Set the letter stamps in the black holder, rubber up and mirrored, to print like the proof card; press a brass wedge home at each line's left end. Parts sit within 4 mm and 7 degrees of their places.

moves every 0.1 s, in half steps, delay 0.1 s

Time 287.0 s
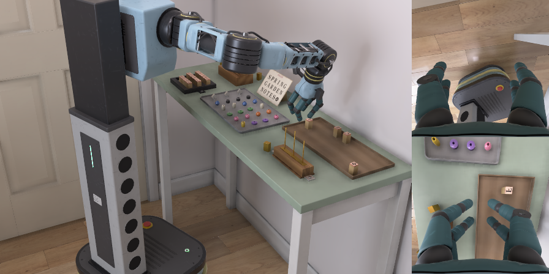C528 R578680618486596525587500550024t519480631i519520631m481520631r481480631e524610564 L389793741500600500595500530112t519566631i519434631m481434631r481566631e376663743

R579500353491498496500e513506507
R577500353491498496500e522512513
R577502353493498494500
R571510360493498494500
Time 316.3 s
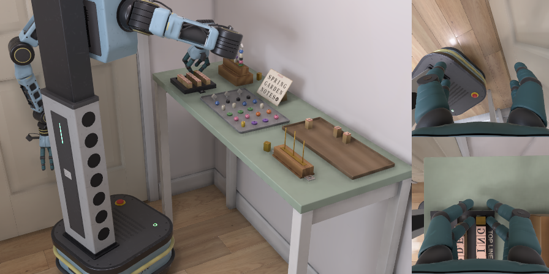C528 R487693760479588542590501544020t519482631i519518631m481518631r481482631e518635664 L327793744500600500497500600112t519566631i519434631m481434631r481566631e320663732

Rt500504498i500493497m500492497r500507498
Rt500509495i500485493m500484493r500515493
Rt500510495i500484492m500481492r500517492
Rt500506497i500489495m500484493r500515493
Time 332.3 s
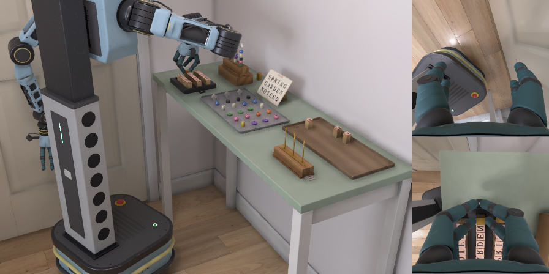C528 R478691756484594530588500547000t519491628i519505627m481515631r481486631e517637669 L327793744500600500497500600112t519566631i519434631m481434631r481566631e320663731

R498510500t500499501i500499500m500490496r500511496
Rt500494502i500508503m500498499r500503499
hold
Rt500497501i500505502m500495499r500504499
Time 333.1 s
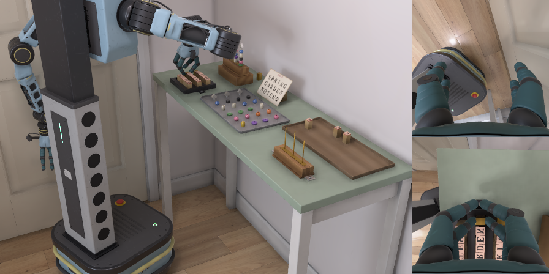C528 R478693756484594530588500547000t519491628i519505627m481515630r481486631e517638670 L327793744500600500497500600112t519566631i519434631m481434631r481566631e320663731

Rr500499501
Rt500493503i500512504m500502501r500497501
hold
R500500498t500494501i500507501m500504500r500495500
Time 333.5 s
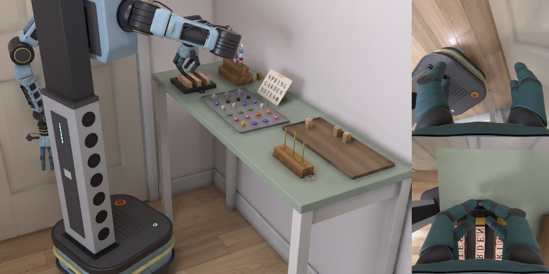C528 R478693756484594530588500547011t519486631i519513630m481517632r481484631e517638670 L327793744500600500497500600112t519566631i519434631m481434631r481566631e320663731

Rt500495500
Rr500497499
Ri500502500r500499500
hold
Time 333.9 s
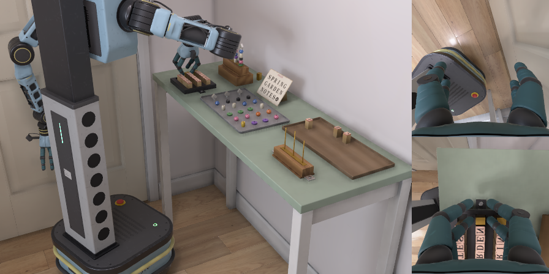C528 R478693756484594530588500547023t519480631i519519631m481520632r481480631e517638669 L327793744500600500497500600112t519566631i519434631m481434631r481566631e320663731

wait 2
R498496500
R498494500
R500488500
R499484496505502503500
R498478491519504508500e505490458
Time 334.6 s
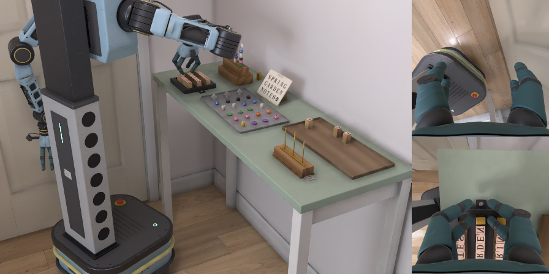C528 R478692756484594530588500547024t519480631i519520631m481520632r481479631e517637670 L327793744500600500497500600112t519566631i519434631m481434631r481566631e320663731

R492476488526506512500
R483480484522504511500
R477488485
R480500489
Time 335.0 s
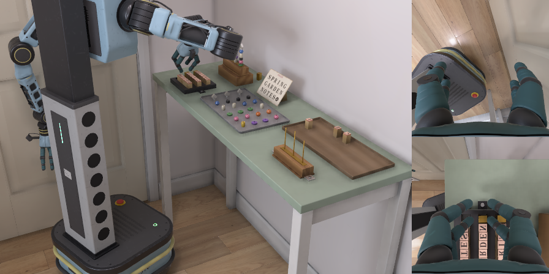C528 R477688755480589541589499545024t519480631i519520631m481520632r481479631e517636662 L327793744500600500497500600112t519566631i519434631m481434631r481566631e320663732

R487506495
R494510499
R498512500
R498514500
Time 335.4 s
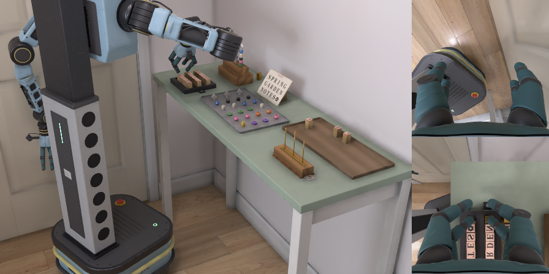C528 R474689754479588542589500545024t519480631i519520631m481520632r481479631e517637661 L327793744500600500497500600112t519566631i519434631m481434631r481566631e320663732

R498516500
R498520502
R498522502
Rm500500501
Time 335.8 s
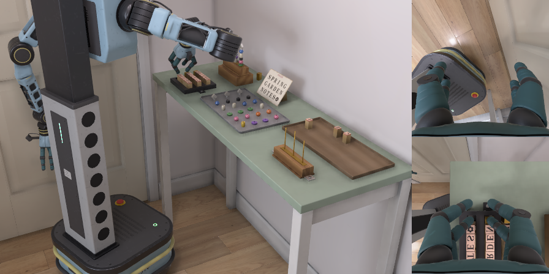C528 R474689754480588543589498545024t519480631i519520631m481520630r481479631e517637661 L327793744500600500497500600112t519566631i519434631m481434631r481566631e321663732

R498514500
R499500496
R503490497m500501502
R508488500m500500502
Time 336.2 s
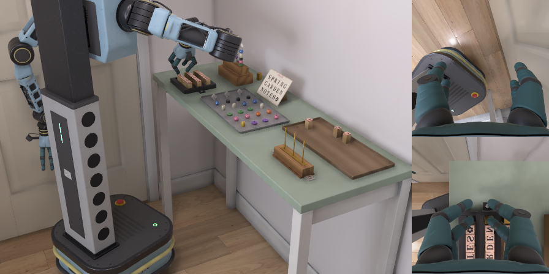C528 R474689754481588543589498545024t519480631i519520631m481520630r481479631e517637661 L327793744500600500497500600112t519566631i519434631m481434631r481566631e321663732

R514488503
R521494509m500499500
R524504511
R518514510
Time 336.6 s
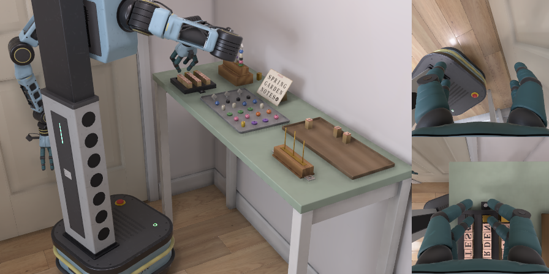C528 R476688754479588542589500545024t519480631i519520631m481520632r481479631e517636661 L327793744500600500496500600112t519566631i519434631m481434631r481566631e320663732

R511522504t500501500i500498500m500496499r500504499
R504524501t500505499i500492498m500491497r500509497
R500522498t500501500i500498500m500497499r500503499
Ri500501500m500502500r500499500
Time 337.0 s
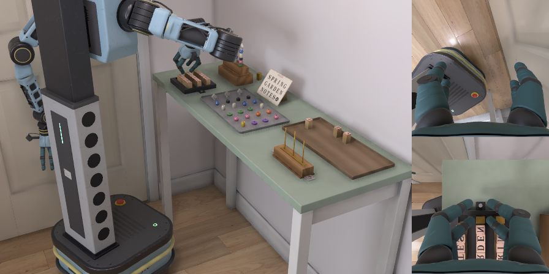C528 R479691756479588542589500545021t519481631i519518631m481517631r481482631e517637661 L327793744500600500497500600112t519566631i519434631m481434631r481566631e320663732

Rt500499501i500503501r500497501
Rm500503501
R500500500t500505500i500496500m500497500r500503500
Rt500506498i500492498m500492498r500507498
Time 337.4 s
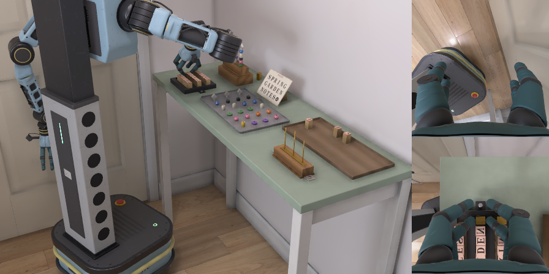C528 R479693756479588542589500545021t519481631i519518631m481518631r481482631e517638661 L327793744500600500497500600112t519566631i519434631m481434631r481566631e320663732

Rt500515494i500478490m500478491r500521491
Rt500521489i500468481m500467482r500532482
Rt500516492i500475486m500471484r500530484
Rt500508496i500486493m500475487r500526487
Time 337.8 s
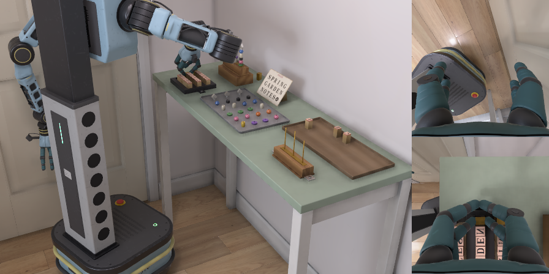C528 R479693756479588542589500545000t519493627i519504626m481514630r481486630e517638661 L327793744500600500497500600112t519566631i519434631m481434631r481566631e320663732

Rt500501499i500496498m500484493r500517493
Rt500495502i500506502m500493498r500507498
Rt500492503i500510504m500498500r500503500
Ri500509503m500497499r500503499
Rt500499500i500501500m500492497r500509497
Rt500508497i500489495m500484493r500517493
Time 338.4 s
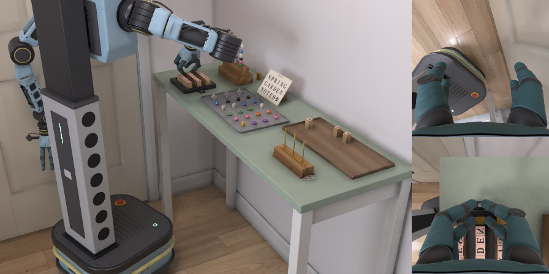C528 R479693756479588542589500545009t519486630i519511629m481515631r481484631e517638661 L327793744500600500497500600112t519566631i519434631m481434631r481566631e320663732

Rt500514494i500480490m500476488r500525488
Rt500512494m500475487r500525487
R500496500t500506497i500491495m500478489r500522489
R500494500t500499500i500501500m500487495r500512495
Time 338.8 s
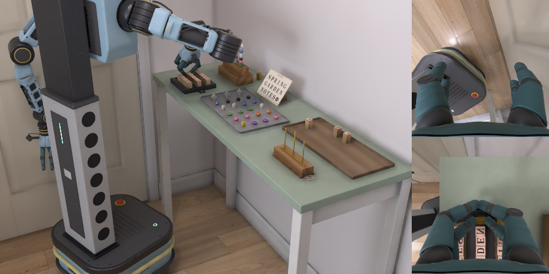C528 R479693756479588542589500545000t519492627i519503626m481514630r481486630e517638661 L327793744500600500497500600112t519566631i519434631m481434631r481566631e320663732

Rt500493503i500510504m500498499r500502499
Rt500493503i500510504
Rt500496501i500506502m500496498r500505498
Rt500505498i500494497m500487494r500514494
R498498498t500512495i500483492m500478490r500523490
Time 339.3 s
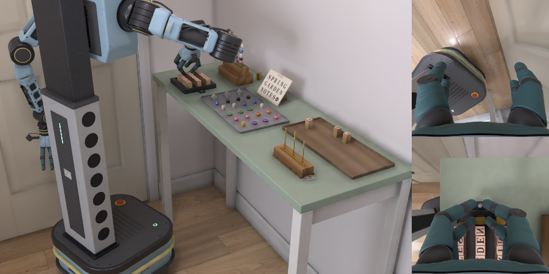C528 R479692756479588542589500545010t519485630i519511629m481515631r481484631e517638661 L327793744500600500497500600112t519566631i519434631m481434631r481566631e320663732

Rt500516492i500477487m500471484r500530484
Rt500512494r500529484
Rt500507497i500489494m500477489r500524488
Rt500497501i500504501m500491496r500510496
Rt500487504i500517505m500503500r500497500
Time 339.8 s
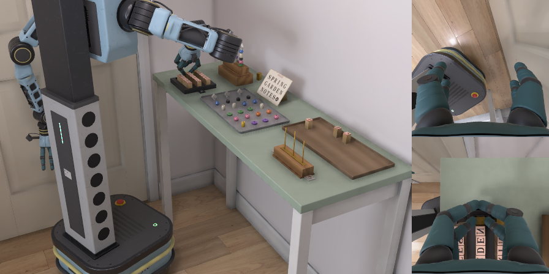C528 R479692756479588542589500545000t519492627i519503625m481514630r481486630e517638661 L327793744500600500497500600112t519566631i519434631m481434631r481566631e320663732

Rt500486504i500519505m500506501r500494501
Rt500490503i500515504m500506501r500494501
hold
Ri500502501m500502500r500498500
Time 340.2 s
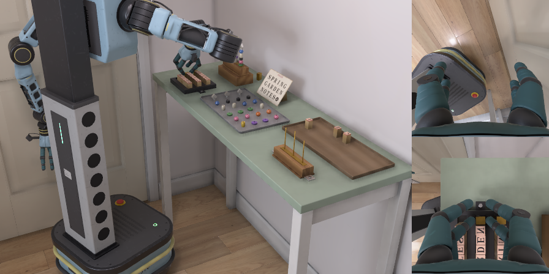C528 R478692756479588542589500545024t519479631i519519630m481519631r481481631e517638661 L327793744500600500497500600112t519566631i519434631m481434631r481566631e320663732

R500498500
R500486500m500499500
R500466498500502500500t500501500
R508434493500504500500i500499500e510470492
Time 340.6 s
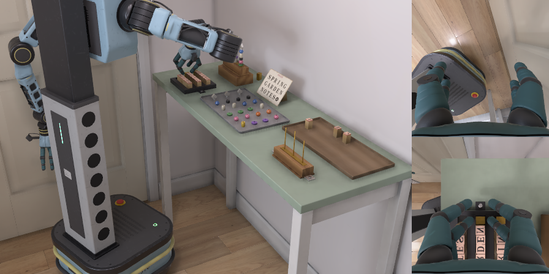C528 R479691756479588542589500545026t519479631i519521631m481520631r481480631e517638661 L327793744500600500497500600112t519566631i519434631m481434631r481566631e320663732

R519402486502508502500e512454482
R546386469503518505500
R575388449503528507500
R606404425504542509500
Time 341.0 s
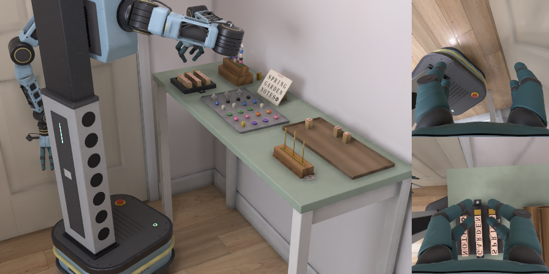C528 R483675753481587545592501538025t519480631i519520631m481520631r481480631e519631658 L327793744500600500497500600112t519566631i519434631m481434631r481566631e321663732

R628422411506552510500
R647444405508562512500
R659462409507566514500
R672478425509570514500
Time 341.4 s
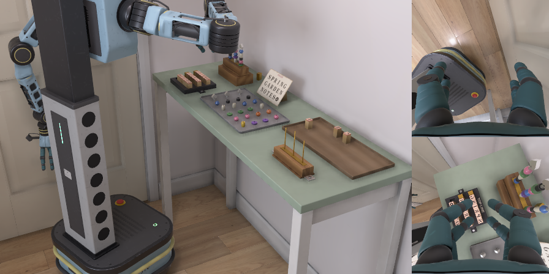C528 R506662738491585553599506508024t519480631i519520631m481520631r481480631e515621636 L327793744500600500497500600112t519566631i519434631m481434631r481566631e320663732

R678490444509570514500
R679498475508568512500
R671506502506564510500
R648516534507554508500
